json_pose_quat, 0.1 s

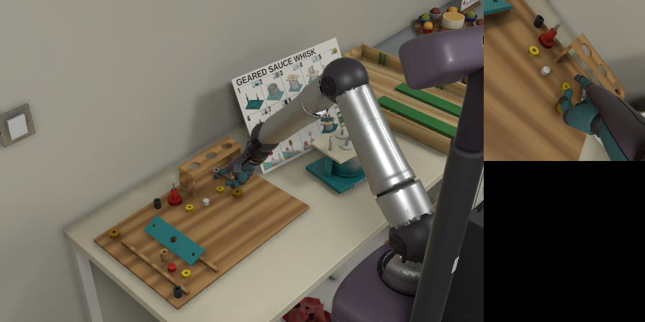R 629 -70 51, -16 -14 -98, 98 12 -18, 0, tips 38 83 86, 27 144 97, 6 40 64, -10 38 59, -21 37 54. Base. Camera -365 906 1248, 57 -55 -62, -70 -71 -1
{"arm": {"position": [0.629, -0.070, 0.051], "rotation": [0.015, -0.656, -0.747, 0.105], "gripper": 0.000, "thumb": [0.038, 0.083, 0.086], "index": [0.027, 0.144, 0.097], "middle": [0.006, 0.040, 0.064], "ring": [-0.010, 0.038, 0.059], "little": [-0.021, 0.037, 0.054]}, "base": [0.000, 0.000, 0.000]}

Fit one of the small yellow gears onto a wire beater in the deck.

{"arm": {"position": [0.625, -0.074, 0.049], "rotation": [0.017, -0.694, -0.718, 0.046]}}
